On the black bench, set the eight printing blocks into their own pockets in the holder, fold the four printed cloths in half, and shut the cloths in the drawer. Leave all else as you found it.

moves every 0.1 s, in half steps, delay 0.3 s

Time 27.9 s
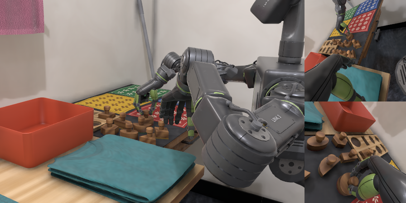C516 R496594554500600499400500495017t515529624i524561625m506562625r490540560l479540555e577564606 L523574459500600500529500404096t515512623i521394624m504394625r487393622l472396602e536548363

R500456500
R500444500r499501499l500501499e488474499
R492438497t501517495i498492497m500492497e480470496
R481438494t502519494i498491497m500491496r500502499l500501499
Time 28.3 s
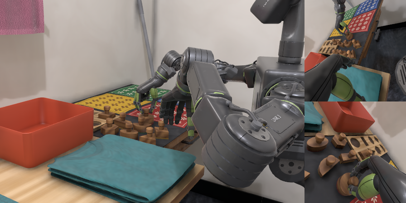C516 R497591555500600499400500495017t515529624i524561625m506562625r490541557l479540552e577563606 L523574459500600500529500404096t515512623i521394624m504394625r487393622l472396602e536548363

R465456490t502521493i498490497m500490496
R445478485
R435494484500498500500
R433500484
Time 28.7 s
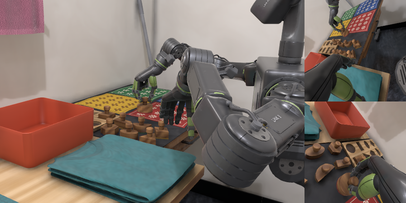C516 R494579554500600499400500495017t515529624i523561625m506562625r490542556l478542551e572557605 L523574459500600500529500404096t515512623i521394624m504394625r487393622l472396602e536548363

R433500484
R433498484
R433496484
R435498484
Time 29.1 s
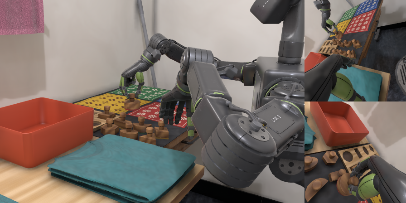C516 R481576551501600499400501494017t515530624i523561625m506562625r490543556l478542551e561556598 L523574459500600500529500404096t515512623i521394624m504394625r487393622l472396602e536548363

R435498484
R435498484
R435504484
R439514485500498502500
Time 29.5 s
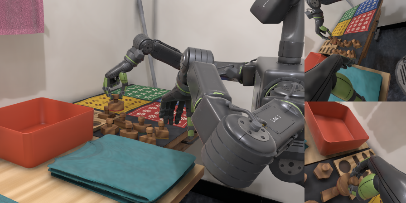C516 R466576547501600499400501494017t515530624i523561625m506562625r490543556l478542551e550555589 L523574459500600500529500404096t515512623i521394624m504394625r487393622l472396602e536548363

R451526488
R467536492e483506474
R482538496
R492532499
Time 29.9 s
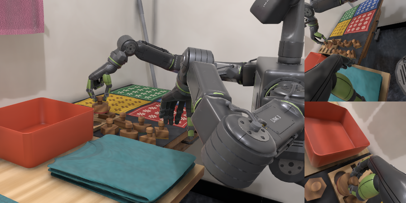C516 R451578543501600499400501493017t515530624i523561625m506562625r490543556l478542551e541554578 L523574459500600500529500404096t515512623i521394624m504394625r487393622l472396602e536548363

R498520502t501517495m500491496
Rt501513496i499492497m500493497
hold
R504496500t501514496
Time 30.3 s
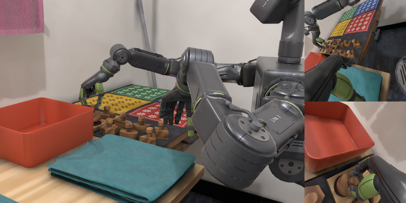C516 R446586542500600499400500493017t515530624i523561625m506562625r490543556l478542551e539556574 L523574459500600500529500404096t515512623i521394624m504394625r487393622l472396602e536548363

Ri499493498
hold
R502500500502500500500
R504502498502502500500
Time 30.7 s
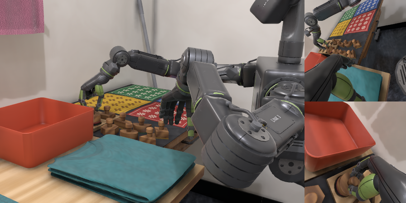C516 R446587542500600499400500493017t515529624i524561625m507562625r490543556l478542551e539557574 L523574459500600500529500404096t515512623i521394624m504394625r487393622l472396602e536548363

R504504497502502500500
R504504498
R502502500
R502504502
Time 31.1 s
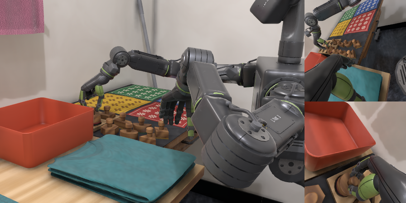C516 R446587542500600500400500493017t515529624i524561625m507562625r490543556l478542551e539557574 L523574459500600500529500404096t515512623i521394624m504394625r487393622l472396602e536548363

R502506500
R502506500
R502506500
R504508502
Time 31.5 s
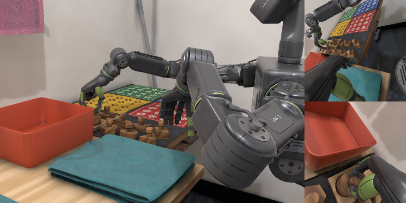C516 R446589541500600501400500494017t515529624i524561625m507562625r490543556l478542551e539558574 L523574459500600500529500404096t515512623i521394624m504394625r487393622l472396602e536548363

R504506502
R502506502t502515496i498492497m499492497
R502506500t502518495i498491497
R502506500t502520494i498490496m499491496
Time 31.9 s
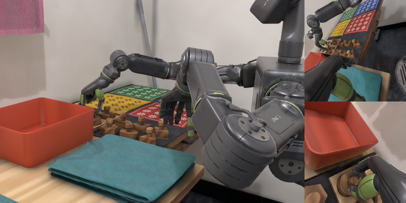C516 R446591541500600501400500494017t515529624i524561625m507562625r490543556l478542551e539559574 L523574459500600500529500404096t515512623i521394624m504394625r487393622l472396602e536548363

R502508500t503521494m500490496
R502498500
hold
hold
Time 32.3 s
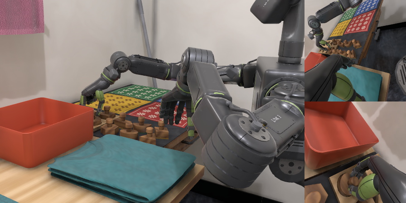C516 R446592541499600501400499494017t515529624i524560625m506561625r490543556l478542551e539559574 L523574458500600500529500404096t515512623i521394624m504394625r487393622l472396602e536548363

hold
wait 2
Rt501511497i499494498m500495498
Rt500501500i500499500m500499500
Rt500498500i500502500m500502500
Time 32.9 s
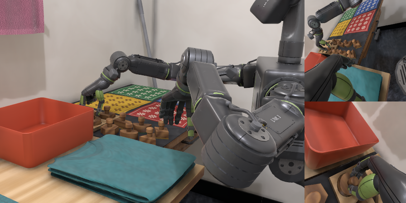C516 R446592541500600501400500494018t515529625i524561625m506562625r490543556l478542551e539559574 L523574459500600500529500404096t515512623i521394624m504394625r487393622l472396602e536548363

Rt500496500i500504500m500504500
Rt500492500i500509500m500510500r500499502l500499501
Rt500487500i500515501m500516500r500498504l501498503
R502496502500500500500t500491500m500511500r500499503l501497504
Ri500506500r500499506l501499505
hold
R502498500r500499504l500499502
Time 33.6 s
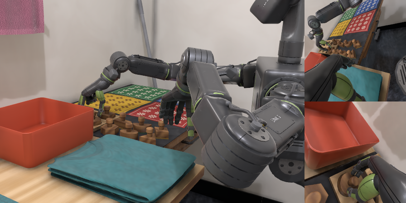C516 R446592541500600501400500494037t515520625i524571625m506573625r490542558l478541552e539559574 L523574459500600500529500404096t515512623i521394624m504394625r487393622l472396602e536548363

Rl500500502
Ri500501500r500500502l500500502
hold
hold
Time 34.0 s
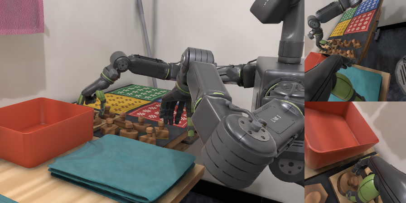C516 R446592541500600501400500494047t515515625i524577625m507578625r490540564l479539557e539559574 L523574459500600500529500404096t515512623i521394624m504394625r487393622l472396602e536548363

R502482500
R504464500
R508450497
R519448490500498500500
R537462478500494500500
